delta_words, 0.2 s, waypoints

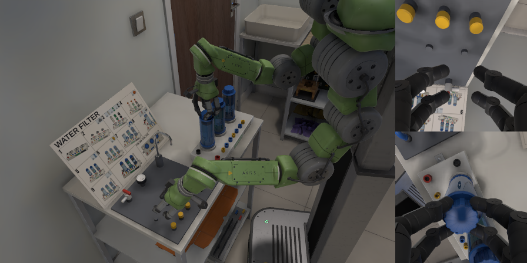R -4 705 904, 0 100 0, -61 0 80, 18, tips 19 -16 146, 18 18 146, -18 17 146, -18 -16 146. L -151 806 566, -54 82 20, -35 0 -94, 28, tips 18 22 147, 18 -22 147, -18 -22 147, -18 22 147. Base. Camera 912, -4 66 75, 100 5 0

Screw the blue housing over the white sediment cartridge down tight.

R up 1 ccw 1 close 2t500499500i500501501m500501501 L right 0 open 1t500500500i500500500m500500500r500500500 B500500501
